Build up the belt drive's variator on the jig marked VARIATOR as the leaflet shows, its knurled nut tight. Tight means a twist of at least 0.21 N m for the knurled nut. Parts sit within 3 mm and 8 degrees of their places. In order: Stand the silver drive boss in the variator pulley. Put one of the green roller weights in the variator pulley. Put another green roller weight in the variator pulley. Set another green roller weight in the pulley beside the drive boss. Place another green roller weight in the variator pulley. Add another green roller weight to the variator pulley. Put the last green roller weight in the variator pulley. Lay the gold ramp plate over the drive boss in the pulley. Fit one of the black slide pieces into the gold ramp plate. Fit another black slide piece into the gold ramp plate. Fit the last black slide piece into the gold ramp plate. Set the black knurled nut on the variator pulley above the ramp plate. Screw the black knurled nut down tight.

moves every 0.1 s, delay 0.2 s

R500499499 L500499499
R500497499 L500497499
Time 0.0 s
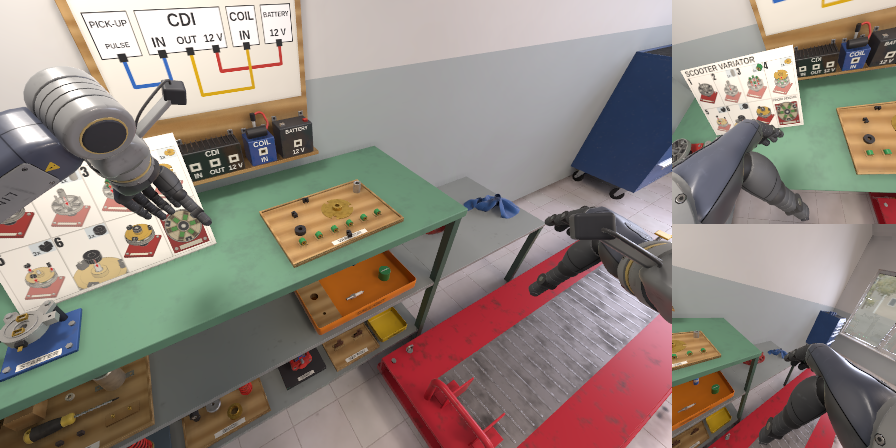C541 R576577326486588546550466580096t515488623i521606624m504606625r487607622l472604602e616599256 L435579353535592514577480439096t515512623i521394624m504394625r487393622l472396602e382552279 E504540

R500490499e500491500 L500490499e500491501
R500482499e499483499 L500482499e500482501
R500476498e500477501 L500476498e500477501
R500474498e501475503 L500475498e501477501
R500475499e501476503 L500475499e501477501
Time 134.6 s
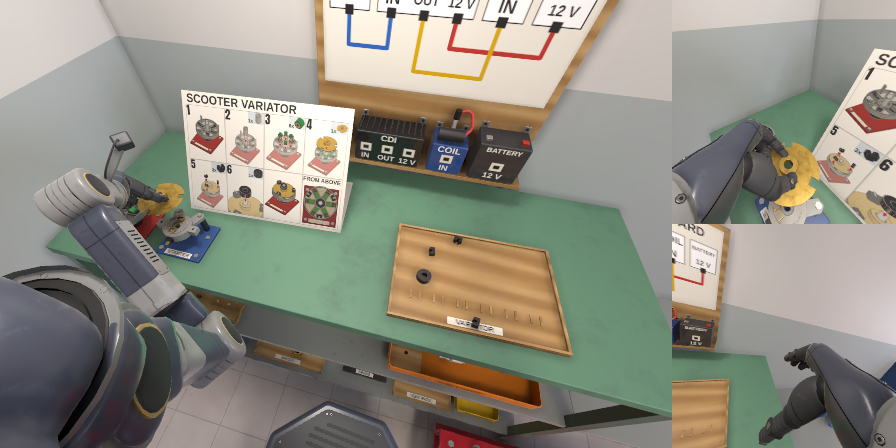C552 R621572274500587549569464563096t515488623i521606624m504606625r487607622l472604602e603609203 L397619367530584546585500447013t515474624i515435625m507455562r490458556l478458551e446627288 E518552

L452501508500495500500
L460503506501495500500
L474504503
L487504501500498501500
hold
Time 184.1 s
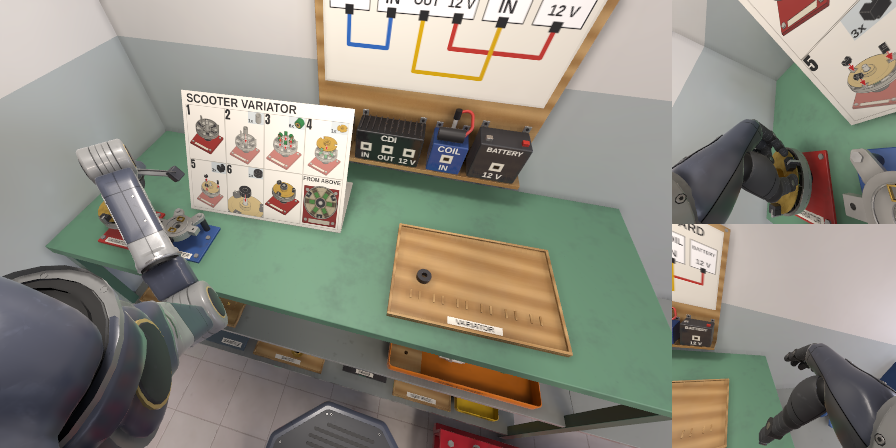C552 R621572274500587549569464563096t515488623i521606624m504606625r487607622l472604602e603609203 L379631376463593494526504404019t515477624i515431626m506455569r490459562l479460556e439621298 E518552

L525473491503501486500t500498500m500500502r500500502
L522485493501500490500m500500502r500500502l501500501
L513493496500500495500
L504498498500500498500m500500502
Ll500501501
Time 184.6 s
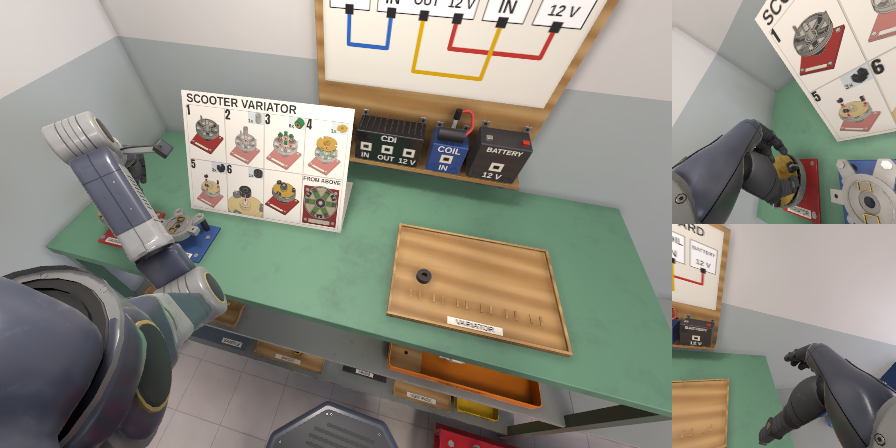C552 R621572274500587549569464563096t515488623i521606624m504606625r487607622l472604602e603609203 L389619373481598497526502404021t515478624i515429626m506456572r490459565l478460558e439618303 E518552

Lm500501501
Lm500501501
Lt500504501i500495501m500501505
Lt500514502i502484502m499495523
Lt500525501i505473500m498472544
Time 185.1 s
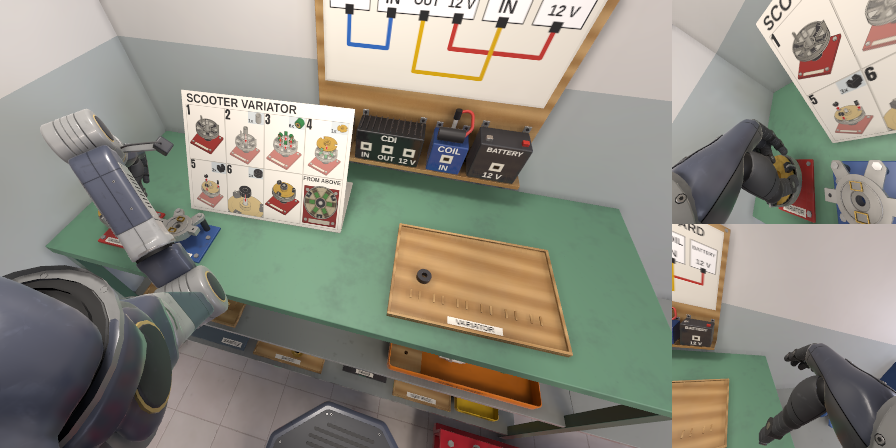C552 R621572274500587549569464563096t515488623i521606624m504606625r487607622l472604602e603609203 L391618373483598497527502404020t515478624i515429626m506457574r490459566l478461560e439618303 E518552

Lt500528498i505472497m498449544
Lt500521497i506482497m500449526
Li504492498m502464507
Lm502482500
hold
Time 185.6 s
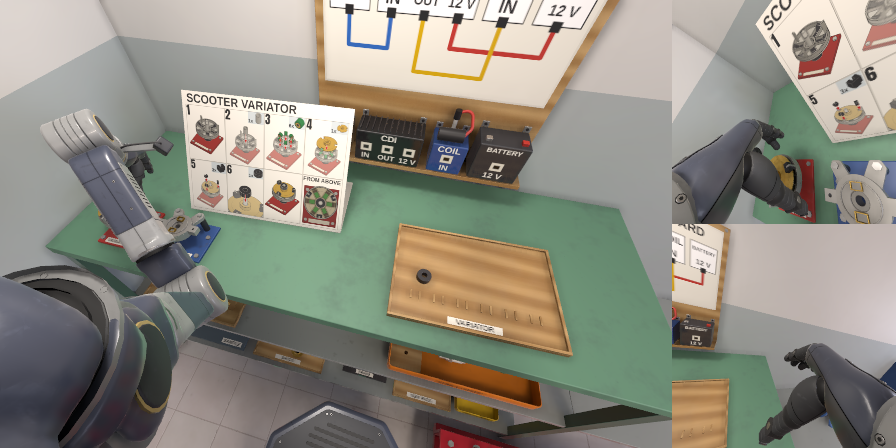C552 R621572274500587549569464563096t515488623i521606624m504606625r487607622l472604602e603609203 L391618373483598497526502404095t515510624i522395625m504406626r490459566l478461560e439618303 E518552

Lm501497499
L501499499t500491501i500504501m500503499
L507496499t500483502i500512501m500512500
L516492499500500499500t500485501i500513501m500512500e502501499
L531493498t500488500i500511500m500512500
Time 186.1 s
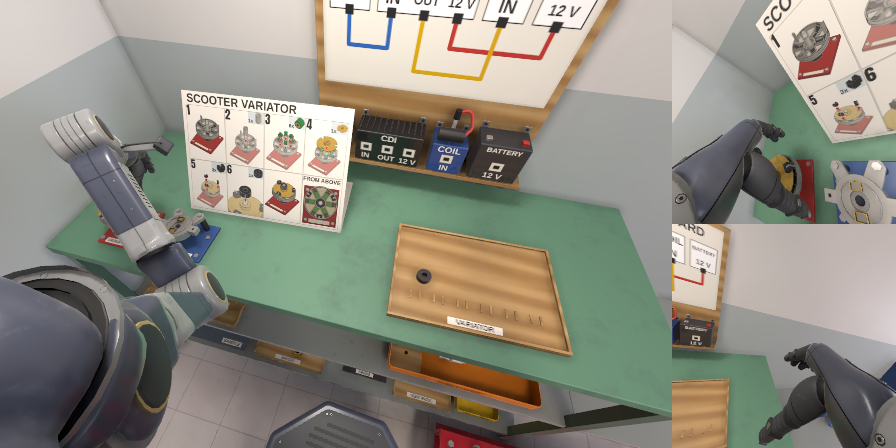C552 R621572274500587549569464563096t515488623i521606624m504606625r487607622l472604602e603609203 L391618373483598497527502404095t515507624i523397625m506396625r490459566l478461560e439618303 E518552

L544496498500500499500t500489500i500510500m500512500
L551498498500500498500t500487500i500510500m500512500
L552499497501500498500t500493500i500510500m500512500
L551501495500500498500i500510500m500510500
L550502495500500498500t500498500i500505500m500505500
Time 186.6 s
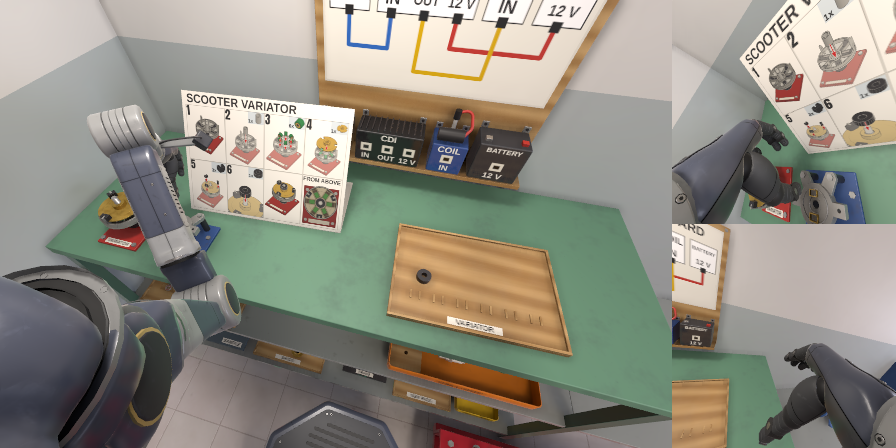C552 R621572274500587549569464563096t515488623i521606624m504606625r487607622l472604602e603609203 L413616373485599498527502404054t515486625i523417626m506417625r490459566l478461560e445620301 E518552

L550503495500500498500i500504500m500503500
L550504493500500498500t500501500
L550504492500500498500t500496499i500504499m500504499r500500499l501500499
L550504492t500498500i500501500m500501500r500501500l501500500
L550505491500500498500t500495500i500502500m500502500
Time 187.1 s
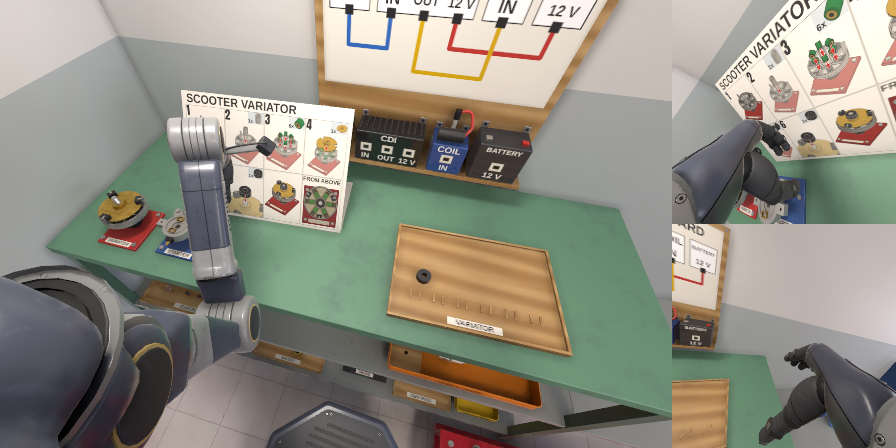C552 R621572274500587549569464563096t515488623i521606624m504606625r487607622l472604602e603609203 L442618370488599498527502404044t515484625i523425626m506425625r490459566l478461560e455624295 E518552

L550505489t500500501i500499500m500499500r500500501
L549505488500501498500t500501500m500499500
L549505488500501498500
L548506487500500498500
L548507486500500498500
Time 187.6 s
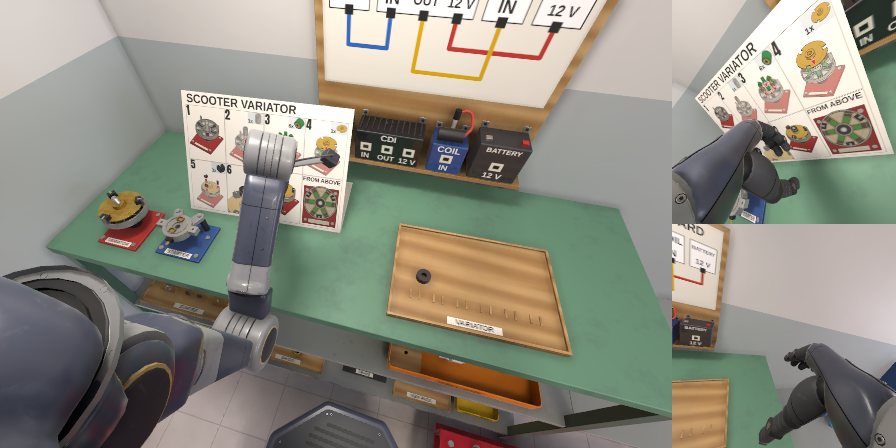C552 R621572274500587549569464563096t515488623i521606624m504606625r487607622l472604602e603609203 L470620364491600499526501404040t515481625i523426625m506426625r490460566l479461560e462626291 E518552

L548507484500500498500
L547507483500500498500
L547506483500500498500
L547507482500500498500
L546508481500500498500
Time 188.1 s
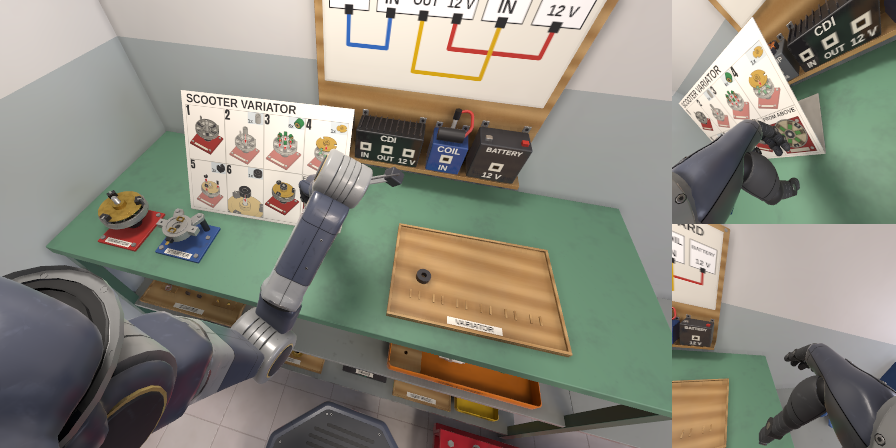C552 R621572274500587549569464563096t515488623i521606624m504606625r487607622l472604602e602609203 L497624356494600499526501404041t515482624i523426625m506425625r490460566l479461560e468626288 E518552

L546508480500500498500
L545508479500500498500
L545509479500501498500
L544510478500501498500
L543510477500500498500
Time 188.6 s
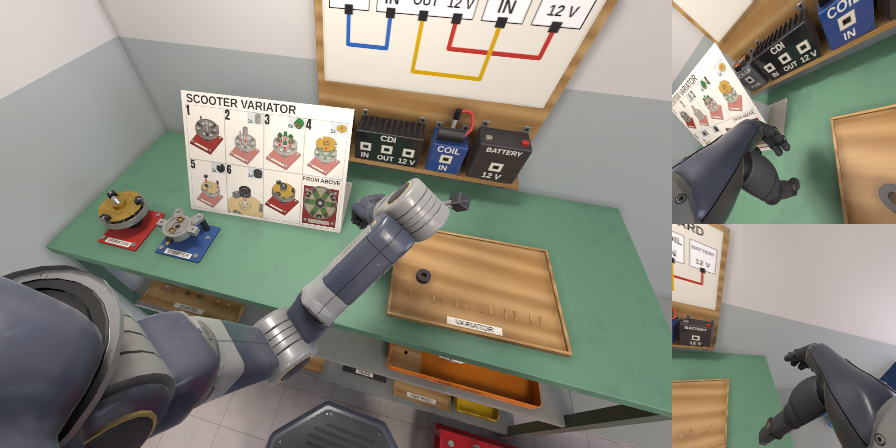C552 R621572274500587549569464563096t515488623i521606624m504606625r487607622l472604602e602609203 L524629346496600500527501404041t515482624i523426625m506425625r490460566l479461560e477624287 E518552

L541512478500500498500
L538513480501500498500
L526512485
L514510491500500498500
L505506496
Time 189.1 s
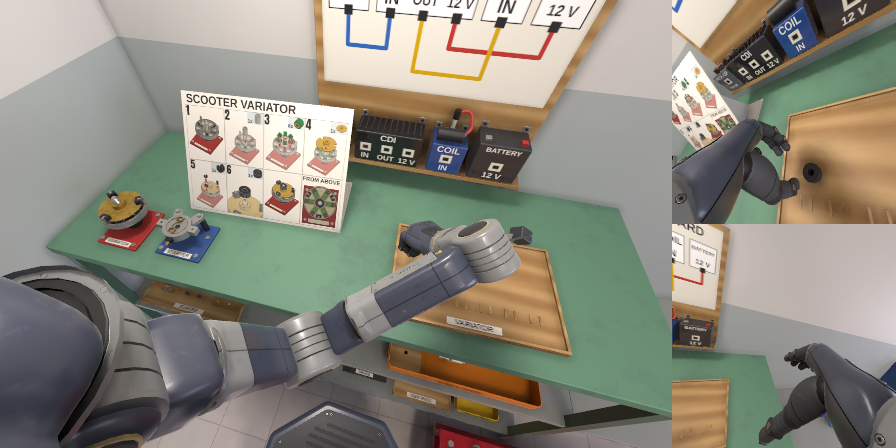C552 R621572274500587549569464563096t515488623i521606624m504606625r487607622l472604602e602609203 L547636334499600501526501404041t515482624i523426625m506425625r490460566l479461560e487620285 E518552

hold
hold
hold
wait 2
L498499500
L497499500
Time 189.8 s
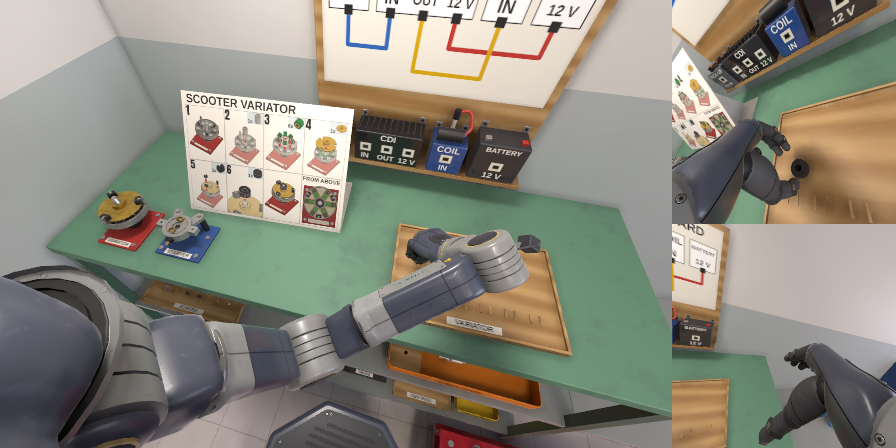C552 R621572274500587549569464563096t515488623i521606624m504606625r487607622l472604602e602609203 L550638333500600500527500404041t515482624i523426625m506425625r490460566l479461560e489620284 E518552

hold
hold
hold
L499507500
L499515500
L499519499
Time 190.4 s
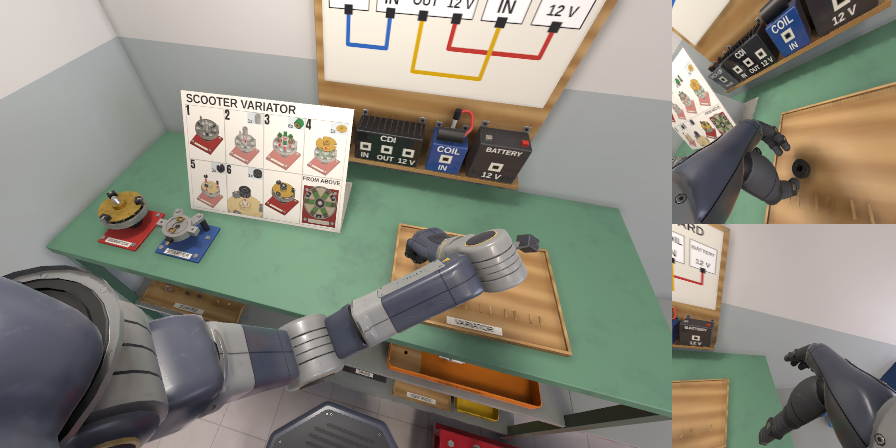C552 R621572274500587549569464563096t515488623i521606624m504606625r487607622l472604602e602609203 L549638333500600500527500404041t515482624i523426625m506425625r490460566l479461560e489620284 E518552

L499518499500501500500
L499514500
L499509500
hold
L499500499
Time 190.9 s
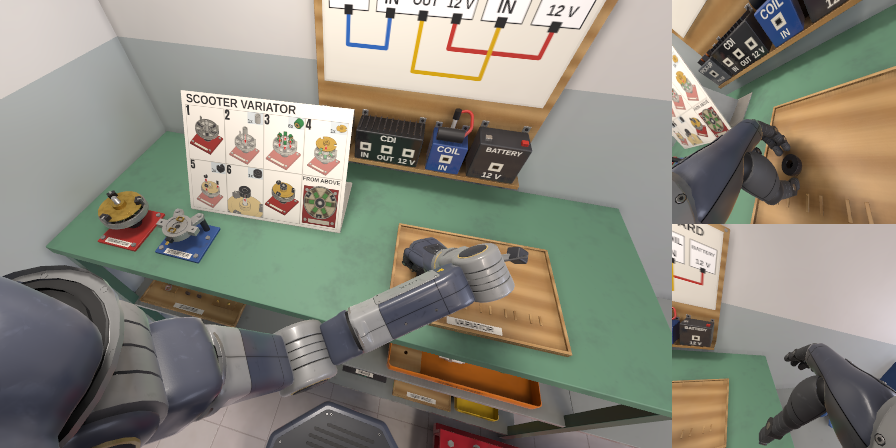C552 R621572274500587549569464563096t515488623i521606624m504606625r487607622l472604602e602609203 L549648333500600500526500403041t515482624i523426625m506425625r490460566l479461560e486622282 E518552

hold
hold
L499500500t500494500i500505500m500504500
L499501500
Lm500505500
Lt500496500i500505500m500504500
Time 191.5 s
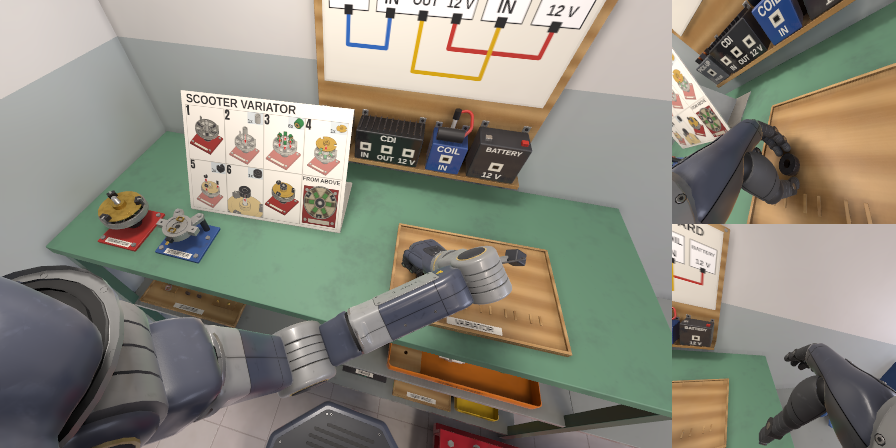C552 R621572274500587549569464563096t515488623i521606624m504606625r487607622l472604602e602609203 L549649333500600500526500403036t515479624i523428625m506427625r490460566l479461560e486622282 E518552

Lt500496500m500504500
Lt500495500i500505500m500504500
Lt500501500i500499500m500505500
Lt500496499i500502500m500501500
L499499499t501487497i499506498m500504498r500500498l500499498
L499495499t502480494i499510497m500506497r500500497l500500497
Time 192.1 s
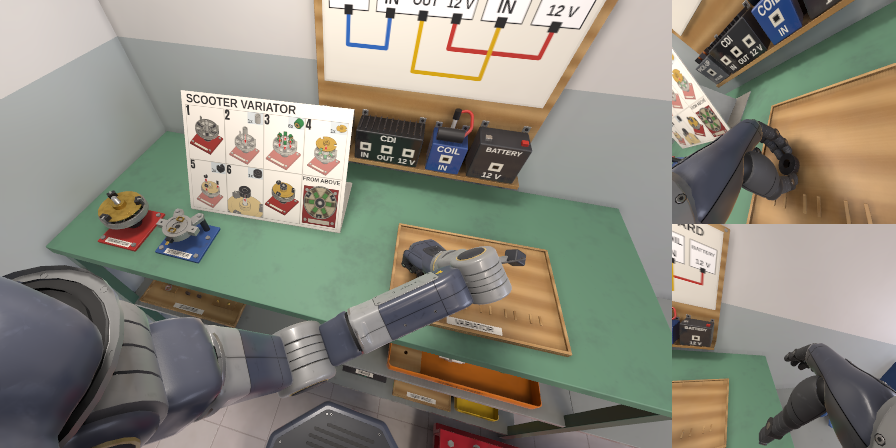C552 R621572274500587549569464563096t515488623i521606624m504606625r487607622l472604602e602609203 L549649333500600500526500403027t515475625i524433626m506433626r490460566l479461560e486622282 E518552

L496489501500499500500t501484496i499507498m500506498r500500497l501500497
L485483510500496500500i499508498m500506498r500500497l501500497
L472479519500492500500r500500497
L463481524500490500500t501484496i499509498m500507498r500500497l500500498
L459485526500490500500t502482495i499510497m500508497r500500497l500500498
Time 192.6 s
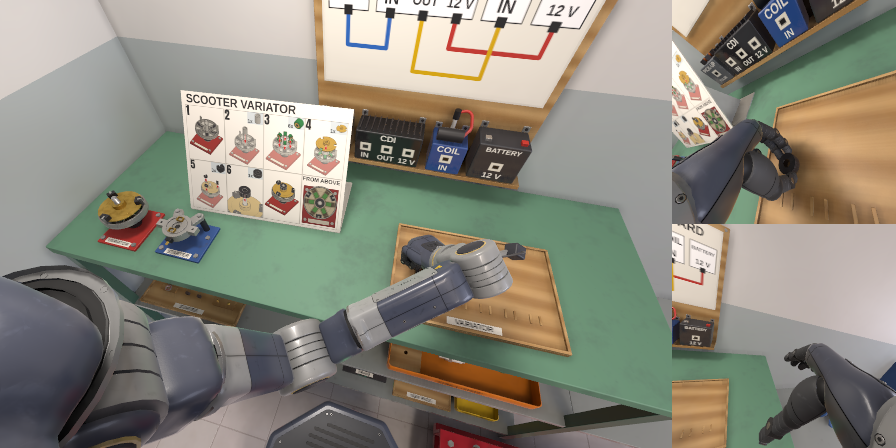C552 R621572274500587549569464563096t515488623i521606624m504606625r487607622l472604602e602609203 L546645335500600500528500404025t515473624i524433625m506433625r490460563l479461556e486622283 E518552

L457488527500490500500t502480494i499511497m500509496l500500498
L456489527500490500500r500499497l500499498
L456490526500489500500
L456491524501489500500m499509497l500499499
L455491523501489501500
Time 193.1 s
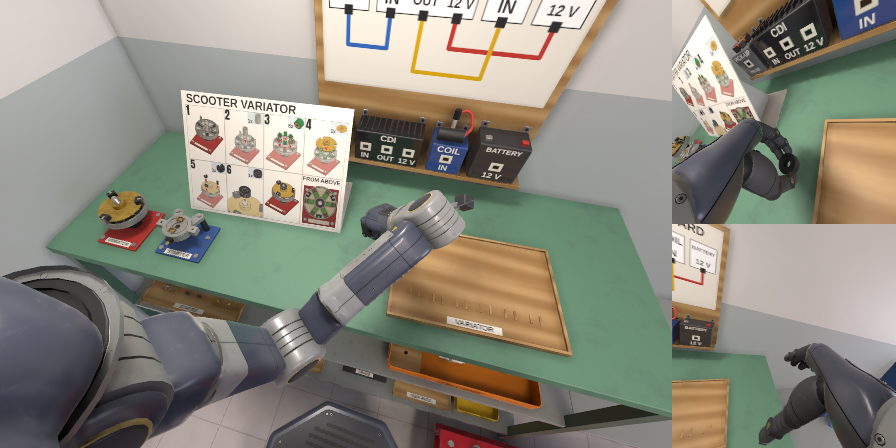C552 R621572274500587549569464563096t515488623i521606624m504606625r487607622l472604602e602609203 L525637350500600500546500411024t515473624i524433625m507434625r490460558l479460553e480623287 E518552

L454491523500490501500r500499499l500499499e488499511
L453491522500490500500
L453491520500489500500
L452491518500489500500r500499499l500499499
L451492517500490500500
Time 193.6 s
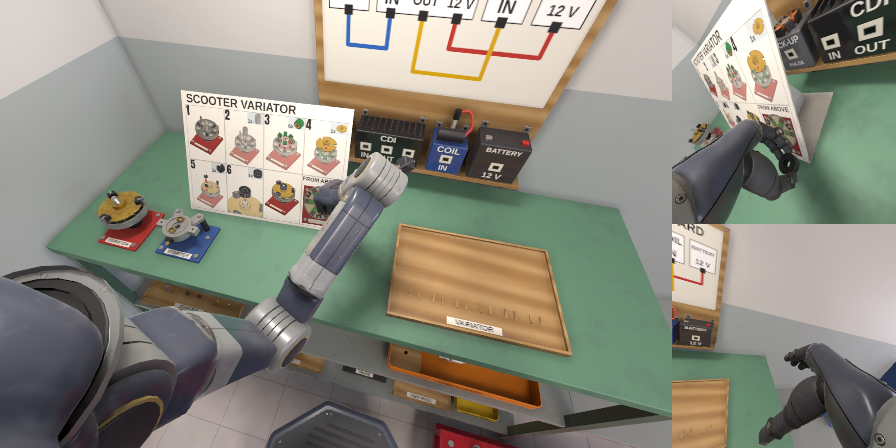C552 R621573274500587549569464563096t515488623i521606624m504606625r487607622l472604602e602609203 L500632363500600500564500423024t515473624i524433625m506434625r490458557l478459551e474623292 E518552

L451492516501490500500
L451492515501489500500
L450493513500489501500
L450493511500490501500
L450493509501490500500
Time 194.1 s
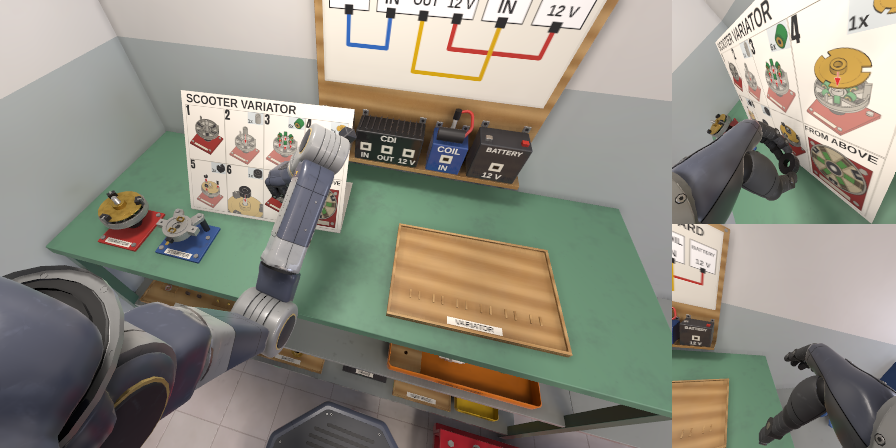C552 R621572274500587549569464563096t515488623i521606624m504606625r487607622l472604602e602609203 L473628373500600500578500438024t515473624i524433625m506434625r490458556l478458550e469622297 E518552

L449493508501489500500
L448494506500489500500
L449494505500490500500
L449494504500490500500
L449494502500490501500
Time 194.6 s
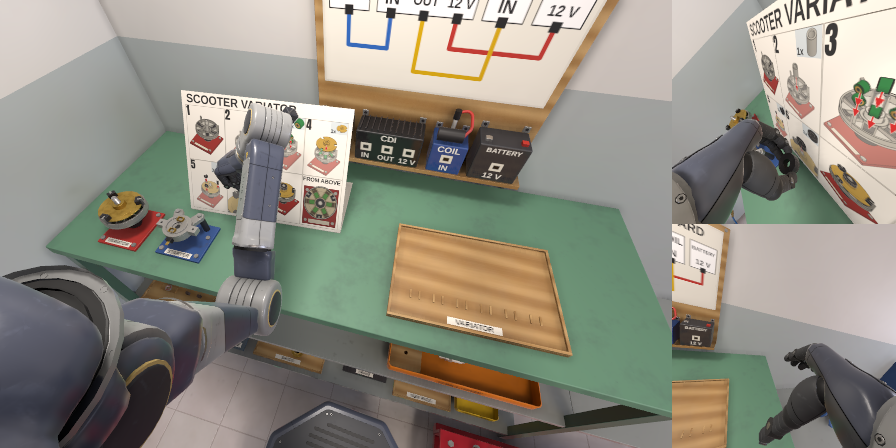C552 R621572274500587549569464563096t515488623i521606624m504606625r487607622l472604602e602609203 L445624378500600500589500455024t515473624i524433625m506434625r490458556l478458550e463619303 E518552

L448494500501490501500
L448495499501489500500
L448496497500489500500
L449496496500490500500
L449496495500490500500
